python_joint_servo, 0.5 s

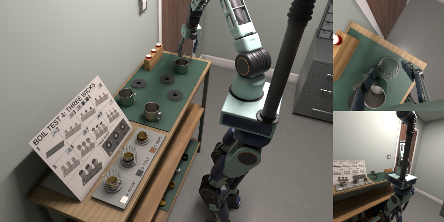R joints 38 40 -9 99 12 31 -9, 436 -397 81, 14 -13 -98, -71 -71 -1, 87. Torso joints 417. Base. Camera -32 1083 1004, 28 -69 -67, -93 -38 0
arm.servo_j([0.667, 0.702, -0.149, 1.720, 0.202, 0.541, -0.151])
arm.gripper.move(0.087)
torso.move(0.417)
base.move(0.000, 0.000, 0.000)

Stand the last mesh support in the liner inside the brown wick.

arm.servo_j([0.669, 0.727, -0.144, 1.727, 0.206, 0.501, -0.154])
arm.gripper.move(0.063)
